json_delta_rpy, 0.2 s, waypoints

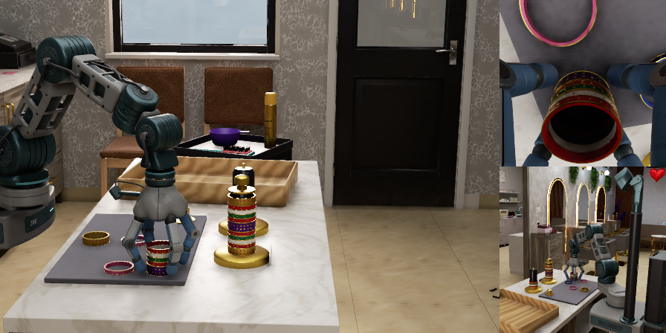R 567 -295 925, 0 0 -100, 78 63 0, 70, tips 0 -45 157, 44 0 157, 0 45 157, -44 0 157. Base. Camera 983 -1840 1494, -15 96 -23, 99 15 0

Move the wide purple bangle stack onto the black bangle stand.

{"arm": {"position": {"x": 0.0, "y": -0.1, "z": -4.2}, "rotation": {"roll": -0.1, "pitch": -0.1, "yaw": 0.0}, "thumb": {"thumb_x": 0.0, "thumb_y": 0.2, "thumb_z": 0.3}, "index": {"index_x": -0.1, "index_y": 0.0, "index_z": 0.1}, "middle": {"middle_x": 0.0, "middle_y": -0.2, "middle_z": -0.1}, "ring": {"ring_x": 0.4, "ring_y": 0.0, "ring_z": 0.1}}}
